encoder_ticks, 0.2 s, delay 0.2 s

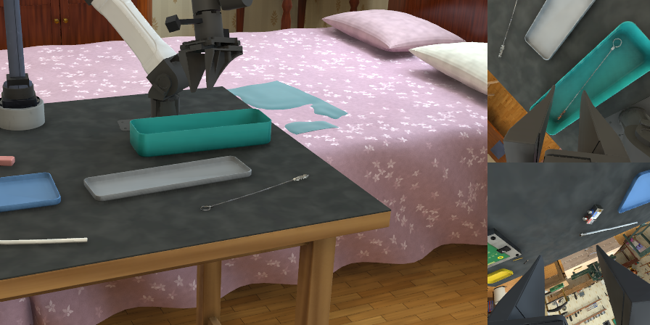R joints -29 -11 116 55 55 -31, 329 -358 133, 52 36 -77, -22 93 28, 75. L joints -47 -46 136 74 75 83, 213 339 129, 37 3 -93, -73 -61 -31, 38. Camera 1692 -44 600, -88 28 -38, 29 96 4
1720,1921,3368,2675,2678,1700,75,1514,1520,3593,2892,2907,2992,38

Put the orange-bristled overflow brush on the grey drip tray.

1720,1921,3368,2675,2678,1700,75,1597,1608,3609,2867,2986,2928,38
